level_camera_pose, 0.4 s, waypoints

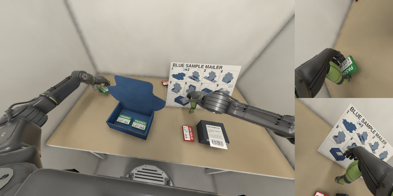R 245 456 348, 1 99 13, 11 -13 99, 79, tips 15 0 124, 21 94 125, 4 94 125, -12 94 122, -27 92 108. L -334 531 561, -16 97 16, -64 2 -77, 53, tips 15 -9 125, 21 -78 125, 4 -78 126, -13 -73 122, -28 -74 109. Base. Head 7 49. Camera 583, 0 75 66, 100 0 0
R561614337501599513511487599079t500500500i500500500m500500500r500500500l500500500 L416633390484597516436502423053t500500500i500500500m500500500r500500500l500500500 B500500500 E500500

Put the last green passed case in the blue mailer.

Rl499503499 L423626366481598511460502409039t499483498i500508499m500506499r500502500 E501500
